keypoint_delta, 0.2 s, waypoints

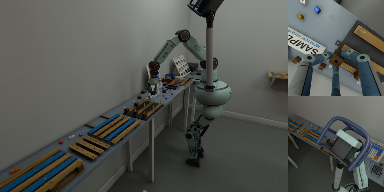R 75 528 1433, -2 99 14, -52 11 -85, 27, tips 0 -19 145, 20 11 146, -20 11 145. Base. Camera 1433, -1 37 93, 100 2 0

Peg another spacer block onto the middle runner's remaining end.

R487505473493501486508497512t500504498i481496492m518497492 B500501500
